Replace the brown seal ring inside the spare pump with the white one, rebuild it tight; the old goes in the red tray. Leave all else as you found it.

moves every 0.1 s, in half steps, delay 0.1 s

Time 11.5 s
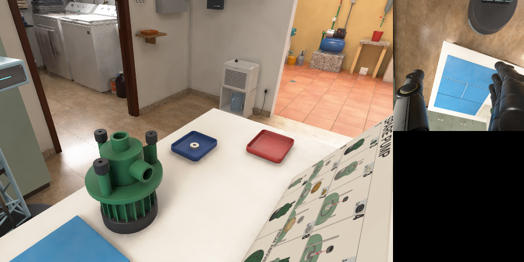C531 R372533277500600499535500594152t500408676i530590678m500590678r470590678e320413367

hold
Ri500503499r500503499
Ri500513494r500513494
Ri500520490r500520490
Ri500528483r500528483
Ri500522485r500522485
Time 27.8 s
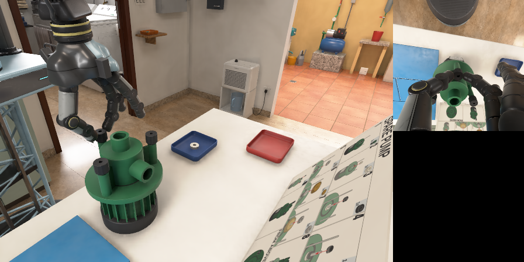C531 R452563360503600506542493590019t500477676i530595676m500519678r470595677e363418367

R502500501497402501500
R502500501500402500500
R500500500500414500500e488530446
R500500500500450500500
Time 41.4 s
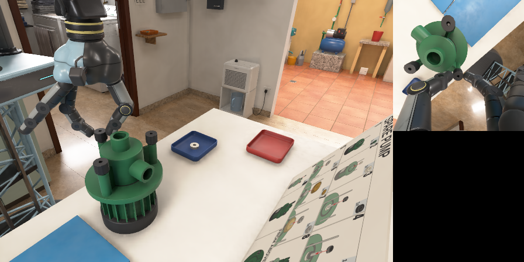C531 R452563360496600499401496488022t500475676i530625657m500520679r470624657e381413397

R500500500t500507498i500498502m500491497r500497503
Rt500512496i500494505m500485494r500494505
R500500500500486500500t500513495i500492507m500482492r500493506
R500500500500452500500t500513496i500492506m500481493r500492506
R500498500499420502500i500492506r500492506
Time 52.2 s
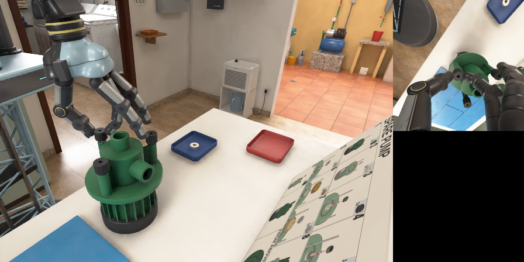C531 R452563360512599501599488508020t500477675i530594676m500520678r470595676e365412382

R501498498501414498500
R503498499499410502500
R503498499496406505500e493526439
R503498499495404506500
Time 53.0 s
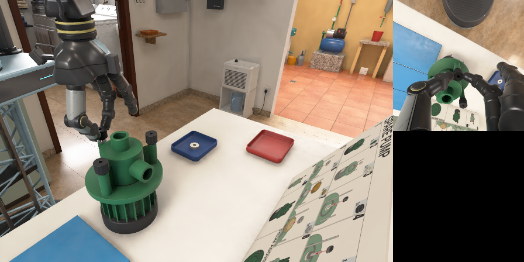C531 R452562360501600505514495599020t500477675i530594676m500520678r470595676e361420361

R500498500500402500500t500513496m500477490e485536438
R501498498500420500500
R500500500500458500500
hold
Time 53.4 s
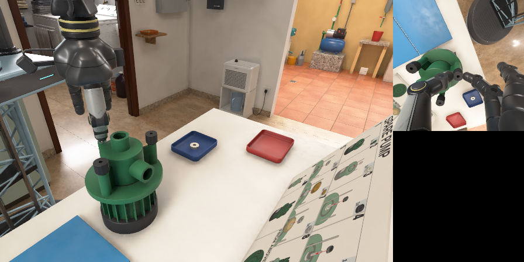C531 R452562360498600504453495588020t500477675i530594676m500520678r470595676e358427349

hold
hold
R500492500
R500484500
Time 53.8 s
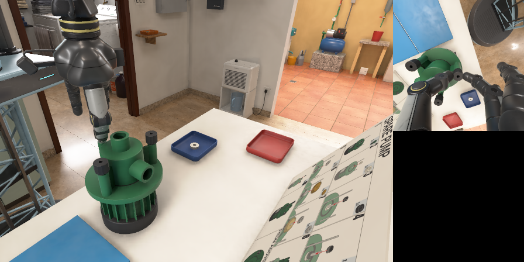C531 R452562360498600504452495588020t500477676i530594676m500519678r470595676e358427348

R500480500
R502476501500502500500
R510464498500510500500
R520450496500522500500
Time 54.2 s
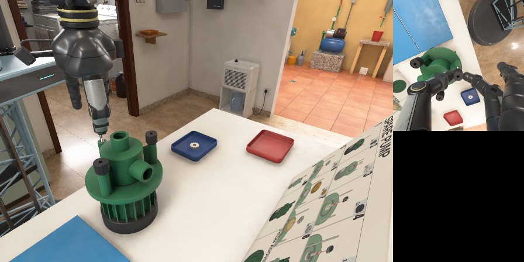C531 R452557360498600504453495588020t500476676i530594676m500519678r470595676e357426350

R547442493500548500500
R570442491499572502500
R587454490499586502500
R587472490500590500500
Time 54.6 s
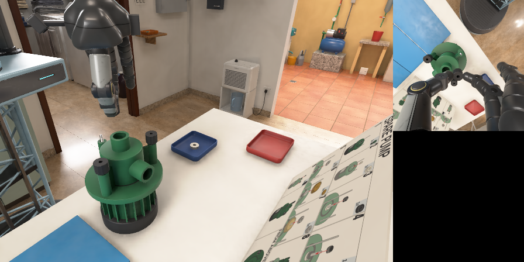C531 R463545359499600504491495599020t500476676i530594676m500519678r470595676e360422357

R586490487500590500500e565510513
R584502486498588499500e565516506
R583520488498586499500
R579536491498584499500
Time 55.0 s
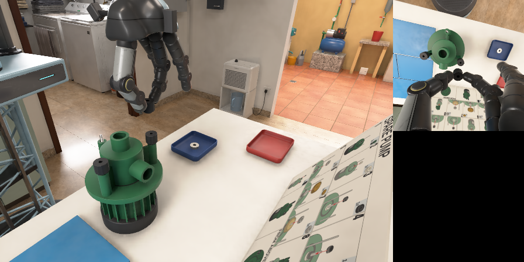C531 R481543356502600504553495584020t500476676i530594676m500519678r470595676e374424360

R577554492499580497500
R573574490499576497500
R561590491498566499500
R550602492498554499500
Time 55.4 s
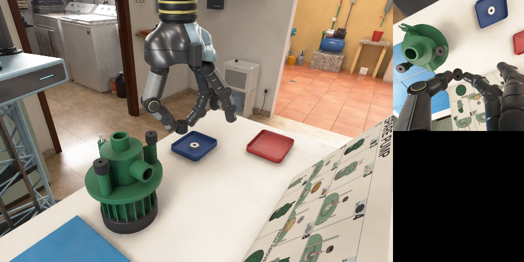C531 R497556354503600503591496541020t500476676i530594676m500519678r470595676e391430361

R540608494497542496500e567548489
R529612496497532496500
R520614496499522497500
R513614500498514499500
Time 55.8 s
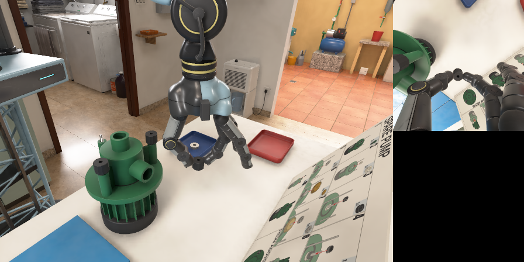C531 R505578353504600501599496513020t500476676i530594676m500519678r470595676e406441359

R507610499498508499500
R502600501499504497500
R500582500
R497556501
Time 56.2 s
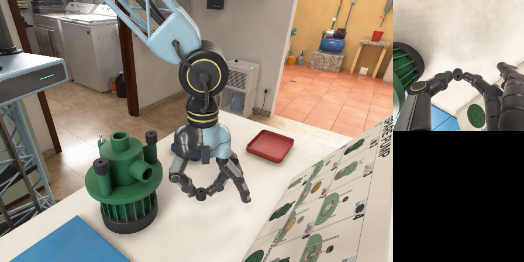C531 R507599353504600501600496507020t500476676i530594676m500519678r470595676e417452357

R497534501
R497522501
R498514499e502510492
hold
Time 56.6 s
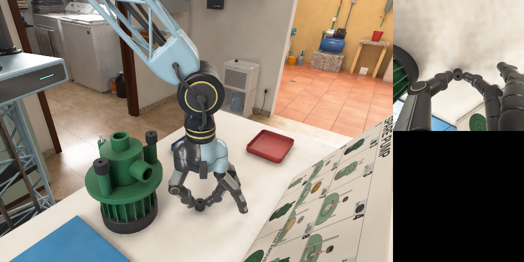C531 R507607353505600501600495507020t500476676i530594676m500519678r470595676e421456356

hold
R500500500
hold
Rt500508498m500488496
Rt500501500m500499500
Rt500499500m500501500
